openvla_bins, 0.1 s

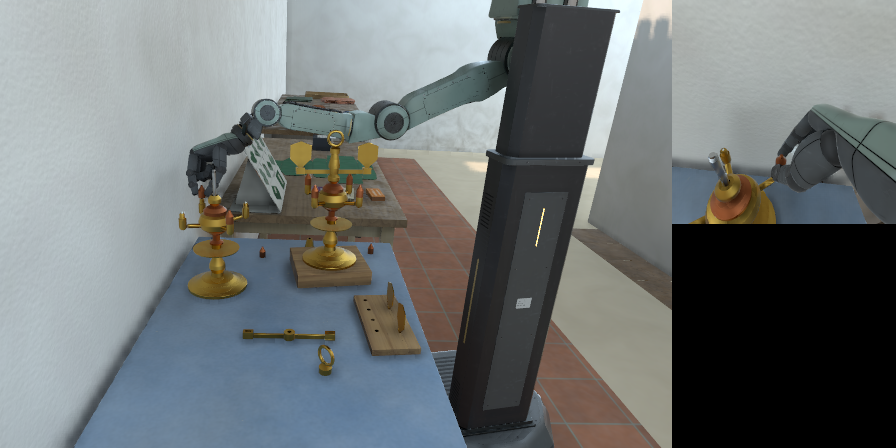R -343 -88 1233, -16 98 -15, -98 -13 15, 5, tips 20 38 149, 22 71 150, 8 53 79, -14 50 70. Base. Camera 602, 5 -94 -35

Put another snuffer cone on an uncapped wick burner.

128 132 129 128 128 128 0 128 128 128 128 128 128 128 128 128 128 128 128 128 128 128
